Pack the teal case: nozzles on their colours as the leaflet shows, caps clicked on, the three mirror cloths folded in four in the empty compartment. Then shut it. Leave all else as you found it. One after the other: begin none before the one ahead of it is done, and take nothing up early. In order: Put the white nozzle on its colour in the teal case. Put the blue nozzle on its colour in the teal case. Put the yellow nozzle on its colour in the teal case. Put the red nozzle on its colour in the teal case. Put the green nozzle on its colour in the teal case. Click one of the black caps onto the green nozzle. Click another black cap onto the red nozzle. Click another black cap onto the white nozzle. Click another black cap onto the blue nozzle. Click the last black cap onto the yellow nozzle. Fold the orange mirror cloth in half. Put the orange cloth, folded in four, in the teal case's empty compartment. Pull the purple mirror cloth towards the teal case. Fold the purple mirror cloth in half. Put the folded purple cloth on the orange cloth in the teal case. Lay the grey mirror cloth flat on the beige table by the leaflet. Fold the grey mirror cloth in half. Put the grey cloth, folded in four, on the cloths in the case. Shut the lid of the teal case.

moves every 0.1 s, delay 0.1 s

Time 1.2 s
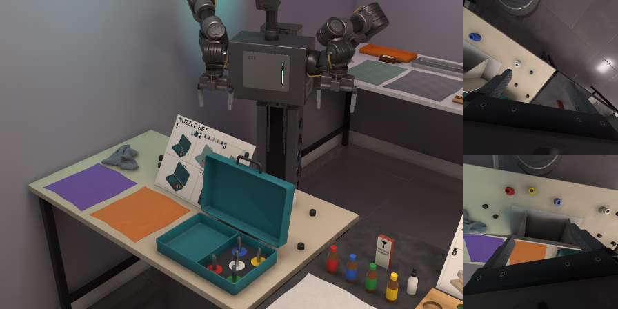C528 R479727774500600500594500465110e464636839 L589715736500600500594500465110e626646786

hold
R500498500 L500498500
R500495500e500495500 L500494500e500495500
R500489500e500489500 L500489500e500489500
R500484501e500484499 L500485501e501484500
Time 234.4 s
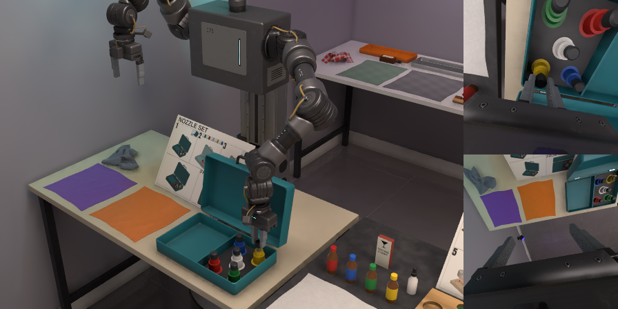C528 R409672708500600500576500435110e417580774 L514786632500600500426500567023e556674645

L501503500
L501503500
L500503500
L500503500
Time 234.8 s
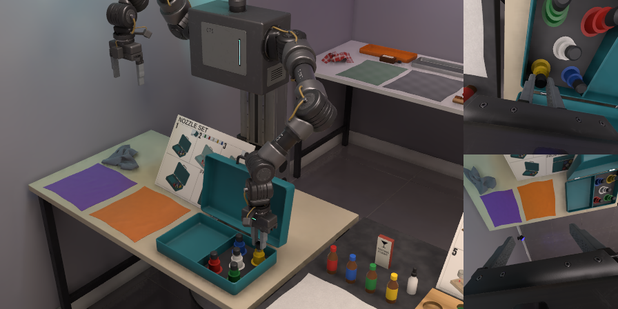C528 R409672708500600500576500435110e417580774 L514788632500600500426500567023e556675645

L500503500
L500502500
L500502500
L500503500
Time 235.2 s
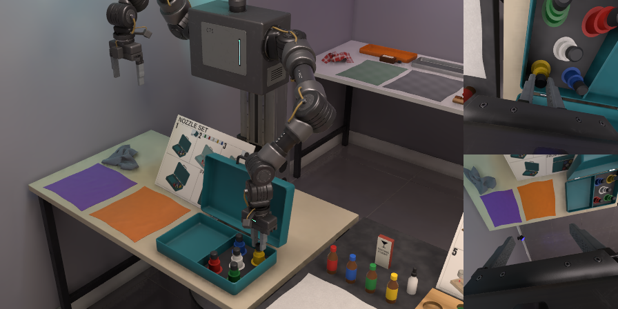C528 R409672708500600500576500435110e417580774 L514789632500600500426500567023e555676645

L500503500
L500505500
L500506500
L500507500
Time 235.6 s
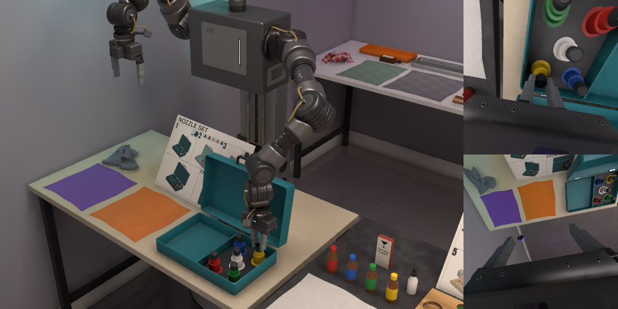C528 R409672708500600500576500435110e417580774 L514789632500600500426500567023e555676645

L501508500
L500501500
hold
hold
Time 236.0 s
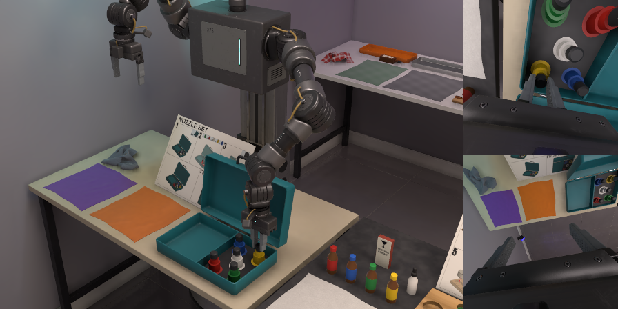C528 R409672708500600500576500435110e417580774 L514790632500600500426500567023e555676645

hold
hold
hold
L501500500
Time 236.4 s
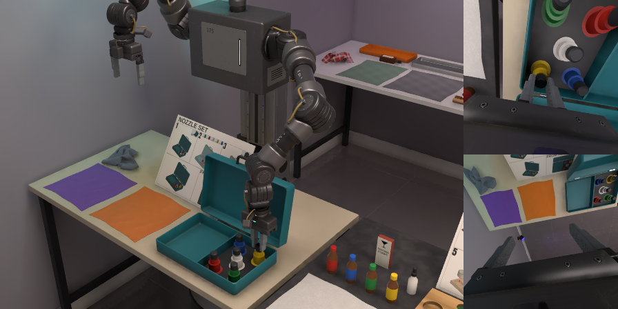C528 R409672708500600500576500435110e417580774 L514790632500600500426500567023e555676645

L501499500
hold
hold
hold
hold
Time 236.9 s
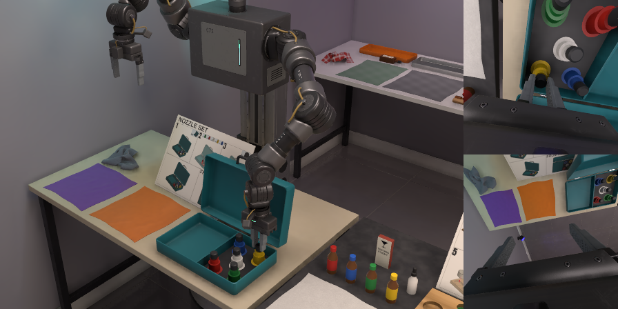C528 R409672708500600500576500435110e417580774 L514790632500600500426500567023e555676645

hold
hold
hold
L500498500500500500513
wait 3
L500500501
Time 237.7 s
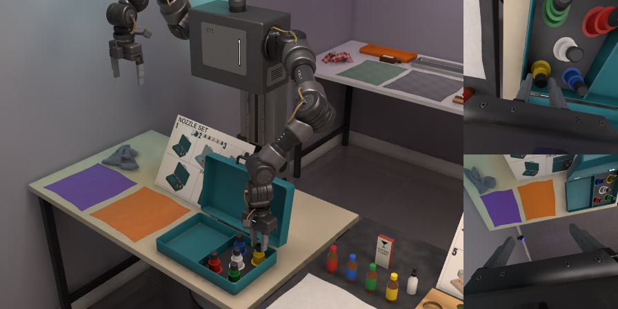C528 R409672708500600500576500435110e417580774 L514789632500600500426500567036e555676645

hold
hold
hold
R499503500500502500460 L500490500
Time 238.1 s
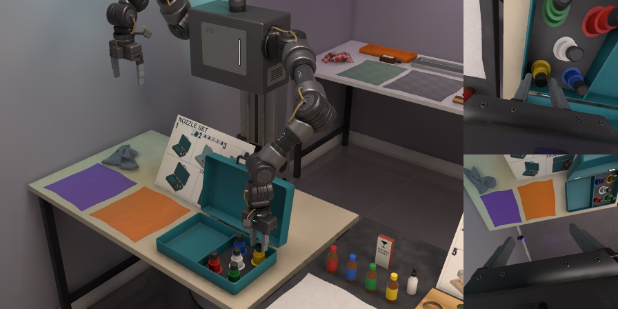C528 R409672708500600500576500435110e417580774 L514789632500600500426500567036e555676645

R497507500500505500460 L499479499
R496510499500507500460 L498469499
R495512499500509500460 L496465499500499500500
R494513498500510500460 L492462498500497500500
